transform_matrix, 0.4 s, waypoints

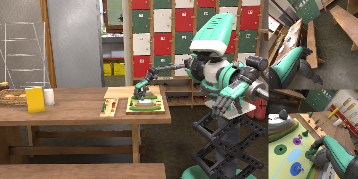R 439 -428 55, 4 2 -100, 100 0 4, 13, tips 15 32 124, 24 59 126, 6 61 125, -11 43 56, -22 42 51. L 374 544 285, -1 0 -100, -100 0 1, 96, tips 15 12 123, 21 -106 124, 4 -106 125, -13 -107 122, -28 -104 102. Base. Camera 987 1407 693, -25 -92 -29, -96 27 -3
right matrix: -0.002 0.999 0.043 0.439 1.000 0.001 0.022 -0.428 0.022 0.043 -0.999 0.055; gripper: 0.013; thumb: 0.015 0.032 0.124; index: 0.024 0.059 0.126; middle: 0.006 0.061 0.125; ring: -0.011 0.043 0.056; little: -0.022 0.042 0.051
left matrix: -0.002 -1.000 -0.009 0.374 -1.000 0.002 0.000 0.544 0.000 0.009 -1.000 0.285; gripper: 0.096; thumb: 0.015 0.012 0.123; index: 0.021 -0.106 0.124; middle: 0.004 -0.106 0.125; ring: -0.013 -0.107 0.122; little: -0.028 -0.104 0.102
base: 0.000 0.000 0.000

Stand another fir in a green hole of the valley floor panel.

right matrix: -0.002 0.999 0.043 0.439 1.000 0.001 0.023 -0.428 0.023 0.043 -0.999 0.045; gripper: 0.000; thumb: 0.017 0.044 0.121; index: 0.023 0.052 0.124; middle: 0.006 0.056 0.123; little: -0.021 0.041 0.052
left matrix: -0.001 -1.000 0.000 0.374 -1.000 0.001 -0.001 0.544 0.001 0.000 -1.000 0.285
base: 0.000 0.001 0.001
